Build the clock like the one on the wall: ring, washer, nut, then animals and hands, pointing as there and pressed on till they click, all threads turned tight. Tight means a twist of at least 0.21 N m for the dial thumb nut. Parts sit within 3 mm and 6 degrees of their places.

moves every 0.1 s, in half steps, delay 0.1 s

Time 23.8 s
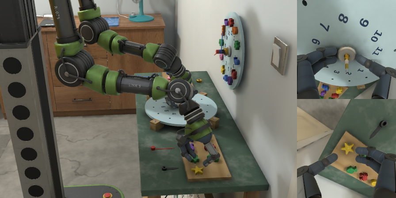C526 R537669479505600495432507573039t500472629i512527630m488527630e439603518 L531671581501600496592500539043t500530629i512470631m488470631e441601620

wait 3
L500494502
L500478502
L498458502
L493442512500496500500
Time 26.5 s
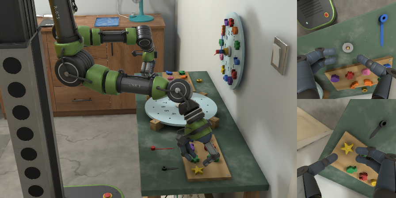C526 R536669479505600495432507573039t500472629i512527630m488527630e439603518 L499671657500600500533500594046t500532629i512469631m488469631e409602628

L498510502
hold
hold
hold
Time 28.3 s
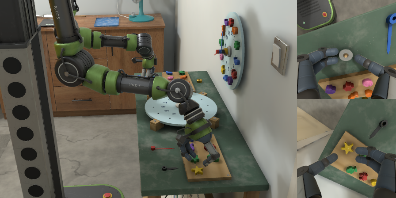C526 R536669479505600495432507573039t500472629i512527630m488527630e439603518 L499679658500600500532500595036t500527629i512474630m488474630e410602628

hold
hold
Lt500496500i500504501m500504501
Lt500495500
Lt500495500i500505500m500505500
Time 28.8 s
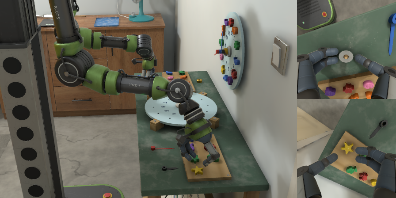C526 R536669479505600495432507573039t500472629i512527630m488527630e439603518 L499680658500600500532500595034t500526630i512475631m488475631e410602628

Lt500495500i500505500m500505500
Lt500495500i500505500m500505500
Lt500499500i500502500m500505500
Lt500498499i500501499m500501499
Lt500496497i500502498m500502498
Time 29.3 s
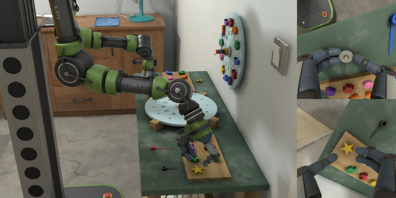C526 R536669479505600495432507573039t500472629i512527630m488527630e439603518 L499680658500600500532500595025t500522630i512479631m488480631e410602628

hold
Li500503499m500503499
Lt500496499
L498496500
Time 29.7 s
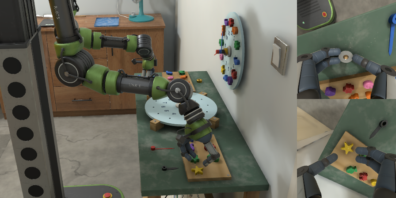C526 R536669479505600495432507573039t500472629i512527630m488527630e439603518 L499680658500600500532500595024t500521629i512479630m488480631e410602628

L498492500
L498484500
L500472500
L503456492500504500500
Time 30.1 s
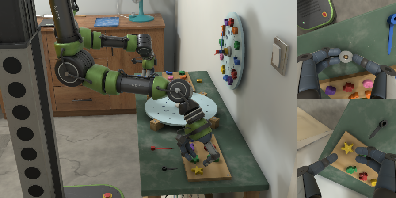C526 R536669479505600495432507573039t500472629i512527630m488527630e439603518 L498679658500600500532500595024t500521629i512479631m488480631e410602628

L509442479500508500500
L519434451500516500500
L531434426500522500500
L540442404498530500500
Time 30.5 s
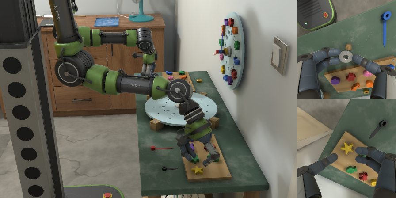C526 R536669479505600495432507573039t500472629i512527630m488527630e439603518 L500671654500600500536500593024t500521629i512479631m488480631e409602629

L545452395498534500500
L547462387498536500500
L550470383500536500500
L550476381498538500500
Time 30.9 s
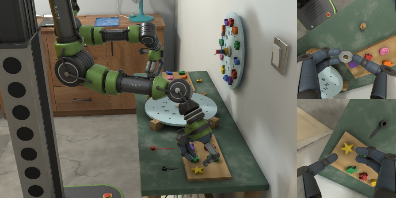C526 R536669479505600495432507573039t500472629i512527630m488527630e439603518 L508662637500600500553500585024t500521629i512479631m488480631e413603632

L550482381498538500500
L550484381498538500500
L550488381498538500500
L550490381498538500500
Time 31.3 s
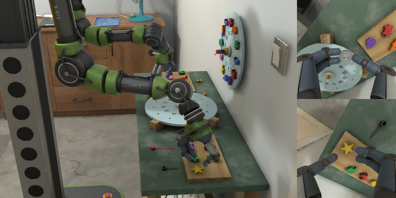C526 R537669479505600495432507573039t500472629i512527630m488527630e439603518 L517658616500600501571500571024t500521629i512479631m488480631e422603631

L550494385498536500500
L545498393498534500500
L540500404498530500500
L533502420498526500500
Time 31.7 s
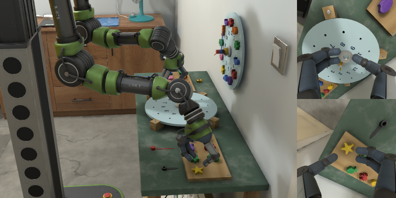C526 R537669479505600495432507573039t500472629i512527630m488527630e439603518 L527657594500600500586500551024t500521629i512479631m488480631e436602624

L526506436498522498500
L519510455500516498500
L510512471
L505510486500504500500
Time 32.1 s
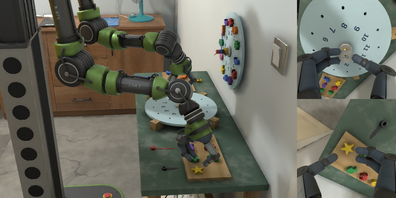C526 R537669479505600495432507573039t500472629i512527630m488527630e439603518 L531658583500600500591500541024t500521629i512479631m488480631e441601620

L500504494498502500500
hold
hold
hold
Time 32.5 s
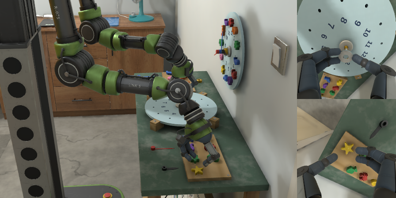C526 R536669479505600495432507573039t500472629i512527630m488527630e439603518 L532660581500600500592500539024t500521629i512479631m488480631e442601619

hold
hold
L498498504
hold
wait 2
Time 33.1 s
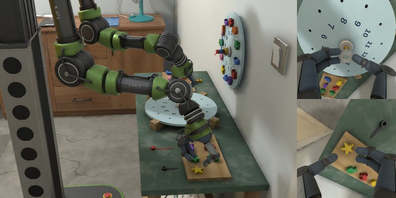C526 R536669479505600495432507573039t500472629i512527630m488527630e439603518 L532660582500600500592500539024t500521629i512479631m488480631e442601620

L498502502
L498506502
L498512502
L498516502
L500524502
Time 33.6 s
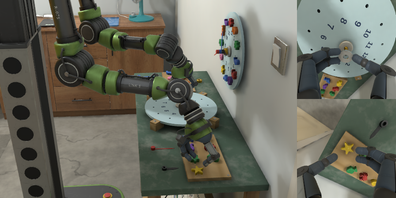C526 R536669479505600495432507573039t500472629i512527630m488527630e439603518 L532661582500600500592500539024t500521629i512479631m488480631e442601620

L500528502
L498532502
L498532502t500497499m500504498
L498528502
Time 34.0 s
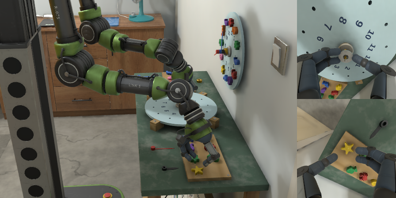C526 R537669479505600495432507573039t500472629i512527630m488527630e439603518 L532666582500600500592500539024t500521629i512479631m488480631e442601619

L498522500
hold
hold
L498500502
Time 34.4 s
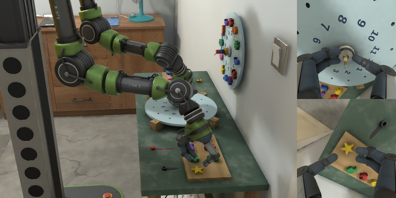C526 R536669479505600495432507573039t500472629i512527630m488527630e439603518 L532670582500600500592500539024t500521629i512479631m488480630e442601619

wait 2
Lt500498499i500502499m500502499
Lt500500499i500501500m500501500
Lt500502500i500498500m500498500
Lt500503500i500497500m500497500
Lt500504500i500496500m500496500
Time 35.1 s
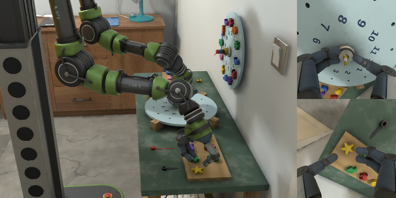C526 R536669479505600495432507573039t500472629i512527630m488527630e439603518 L532670582500600500592500539028t500523629i512478631m488478631e442601619

Lt500506500i500494500m500494500
Li500496500
hold
hold
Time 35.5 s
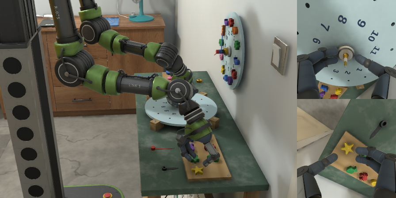C526 R536669479505600495432507573039t500472629i512527630m488527630e439603518 L532670582500600500592500539039t500529630i512473631m488473631e442601619

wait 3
L498486502
L498468502
L493450512500496500500
L486442527500492500500
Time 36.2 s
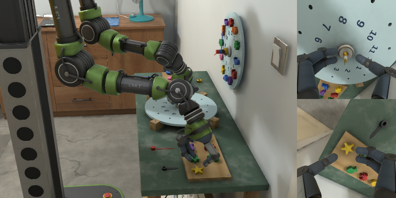C526 R537669479505600495432507573039t500472629i512527630m488527630e439603518 L532667582500600500592500539039t500529630i512473631m488472631e442601619

L488448559498482500500
L500462594498470500500
L514478621498462498500
L528488632498458498500
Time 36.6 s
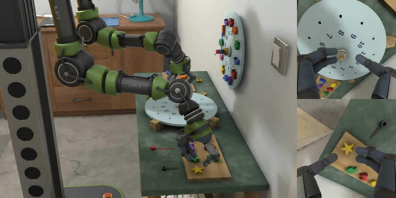C526 R536669479505600495432507573039t500472629i512527630m488527630e439603518 L531659596500600499585500553039t500529630i512473631m488472631e438602624

L533496634500458498500
L539500633500458498500
L542504631500458498500
L544506631500460498500
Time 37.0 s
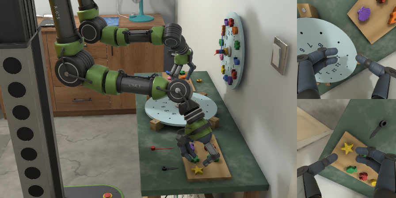C526 R537669479505600495432507573039t500472629i512527630m488527630e439603518 L537658616502600498571500570039t500529630i512473631m488472631e439602626

L546510629500460498500
L550512629500460498500
L552518626500460498500
L554522624500462498500
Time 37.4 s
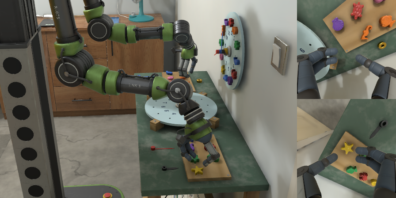C526 R536669479505600495432507573039t500472629i512527630m488527630e439603518 L546660638503600498552501585039t500529630i512473631m488472631e447601628

L555528616500464498500
L554532602500468498500
L551536583500474496500
L544540563502482498500
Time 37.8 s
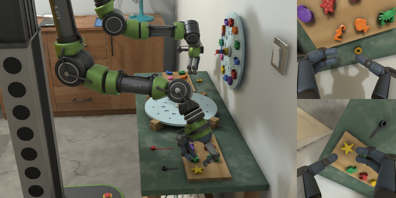C526 R537669479505600495432507573039t500472629i512527630m488527630e439603518 L556666658504600498533501594039t500529630i512473631m488472631e461596633

L533538540502488498500
L523534522
L513524509
hold
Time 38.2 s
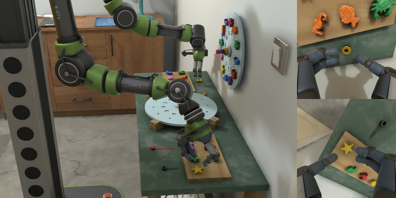C526 R537669479505600495432507573039t500472629i512527630m488527630e439603518 L562673665505600499526500597039t500529630i512473631m488472631e473589637

hold
hold
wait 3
L498498498
hold
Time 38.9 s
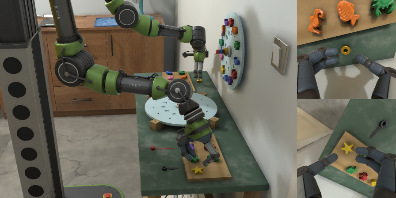C526 R536669479505600495432507573039t500472629i512527630m488527630e439603518 L562674665505600499526500597039t500529630i512473631m488472631e474589637

hold
hold
L498510500500498500500t500497500i500502500m500503500
L496522500t500498499i500502499m500502499
L496530498t500498500i500502500m500502500
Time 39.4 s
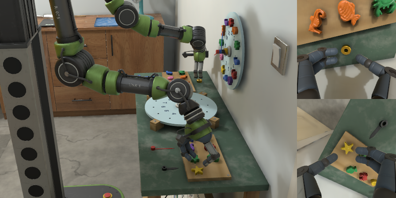C526 R536669479505600495432507573039t500472629i512527630m488527630e439603518 L562674665505600499526500597038t500528630i512473631m488473631e474589637

L496528498t500498499i500502499
L498524498t500500501i500500501m500500501
L498516500t500500501i500500501
Li500500501
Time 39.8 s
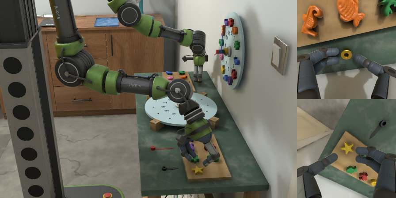C526 R537669479505600495432507573039t500472629i512527630m488527630e439603518 L562679664505600499525500597034t500526629i512475630m488475631e477587637

Li500500499m500501500
Li500500499
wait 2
L498500500t500494499i500505500m500505499
hold
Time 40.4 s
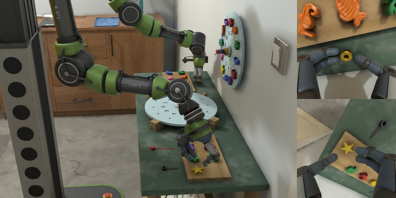C526 R536669479505600495432507573039t500472629i512527630m488527630e439603518 L562680664505600499525500597034t500526630i512475630m488475631e478586637

Lt500494500m500505500
Lt500495500i500505500m500505500
Lt500495500i500505500m500505500
Lt500500499i500505500m500502500
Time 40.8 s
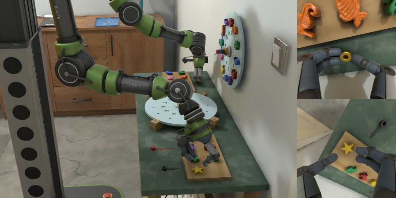C526 R536669479505600495432507573039t500472629i512527630m488527630e439603518 L562681664505600499525500597021t500519630i512481631m488481631e478586637

Lt500497498i500501499m500502499
Lt500493496i500503498m500504498
Lt500490495i500505497m500505497
Lt500492496m500506497
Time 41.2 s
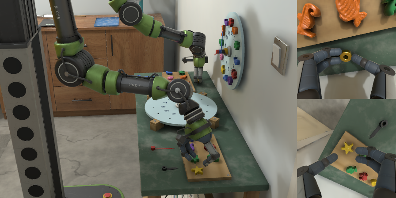C526 R536669479505600495432507573039t500472629i512527630m488527630e439603518 L562681664505600499525500597020t500518629i512481631m488482631e478586637

Li500507497m500507497
L498496500
hold
L498494500
L496488500
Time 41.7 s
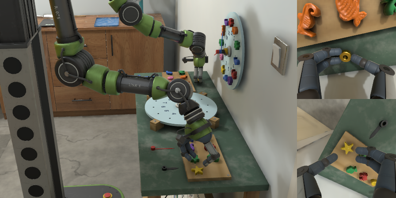C526 R536669479505600495432507573039t500472629i512527630m488527630e439603518 L562680664505600499525500597019t500517628i512481631m488481631e478586637

L496478500
L494462494
L491444481
L483432459500502500500
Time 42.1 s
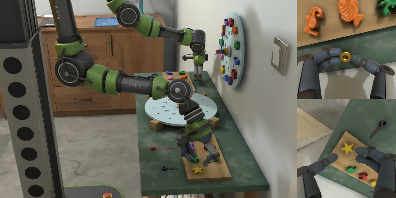C526 R537669479505600495432507573039t500472629i512527630m488527630e439603518 L562676664505600499525500597019t500517628i512481631m488481631e475588637

L472428432500504500500
L464432409500504500500
L459440391500506500500
L455450383498506500500t500494498i500507496m500507496
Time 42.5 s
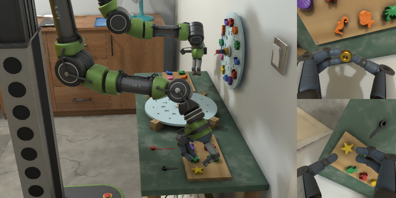C526 R536669479505600495432507573039t500472629i512527630m488527630e439603518 L558664652505600499527499596019t500517628i512481631m488481631e466594633

L454460377498506500500
L452468375498506502500
L452476375500506502500
L450480375500506502500
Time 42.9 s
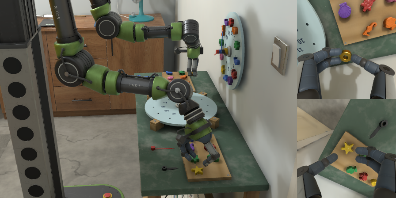C526 R536669479505600495432507573039t500472629i512527630m488527630e439603518 L549657628505600499531500595019t500518629i512481631m488482631e455598625

L452484373500506500500
L450488373498506500500
L452492373498506500500
L454496379498506500500
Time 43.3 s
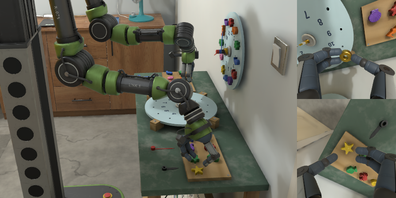C526 R536669479505600495432507573039t500472629i512527630m488527630e439603518 L542655608505600499534499594019t500518629i512481631m488482631e451599622

L457498387498506502500
L462500403498506502500
L469504418
L476508438500502500500
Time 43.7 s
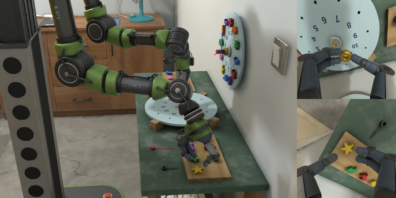C526 R536669479505600495432507573039t500472629i512527630m488527630e439603518 L534655587505600498538500593019t500518629i512481631m488482631e450599615

L483512459500502500500
L487512477
hold
hold
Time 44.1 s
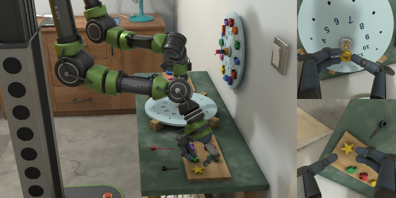C526 R537669479505600495432507573039t500472629i512527630m488527630e439603518 L532657582505600498538500592019t500518629i512481631m488482631e450598613

hold
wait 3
L498498504t500494498i500508495
hold
hold
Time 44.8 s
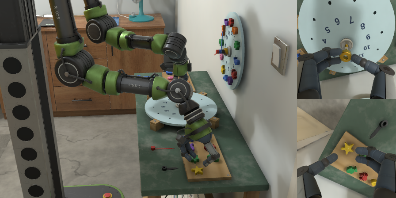C526 R536669479505600495432507573039t500472629i512527630m488527630e439603518 L532657582505600498538500592019t500518629i512481630m488482631e450598614

hold
L496500504
L494504504
L494508504
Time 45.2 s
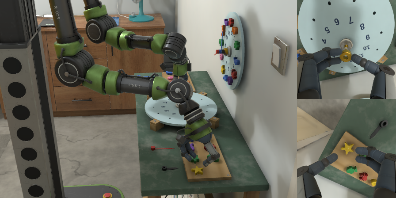C526 R536669479505600495432507573039t500472629i512527630m488527630e439603518 L532658582505600498538500592019t500518629i512482630m488482630e450598614

L496514504
L498522502
L498528502
L498532502
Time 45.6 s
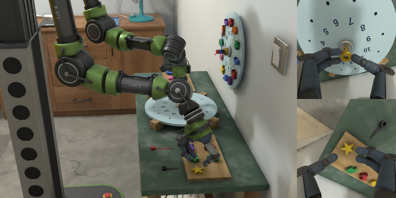C526 R536669479505600495432507573039t500472629i512527630m488527630e439603518 L531661582505600498538500592019t500518629i512482630m488482630e449599614

L498530502
L498526502
L498520502500502500500
L498512502500516500500
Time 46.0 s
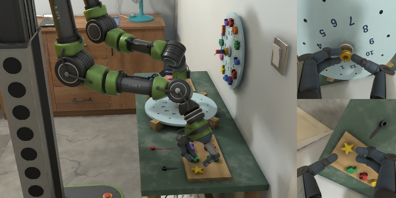C526 R537669479505600495432507573039t500472629i512527630m488527630e439603518 L531666582505600498538500592019t500518629i512482630m488482630e450598614

L498506504500530500500
L498502504500540500500
L498500504500544498500
L498498504500546498500
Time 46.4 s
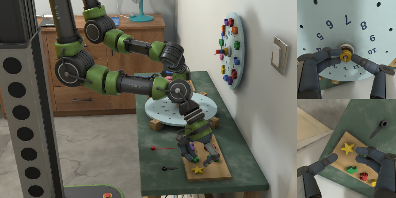C526 R537669479505600495432507573039t500472629i512527630m488527630e439603518 L531667582504600497553500585019t500518629i512482630m488481630e448599615

L498498504500546500500
L498498504500546500500
L498498504500546500500
L498498504500546500500
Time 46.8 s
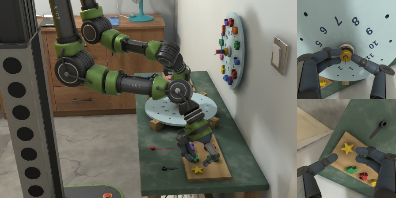C526 R536669479505600495432507573039t500472629i512527630m488527630e439603518 L531667582503600496574500567019t500518629i512482630m488481630e444600618

L500498504500546500500
L500498504498546498500
L500498504498544498500
L500498504500532498500
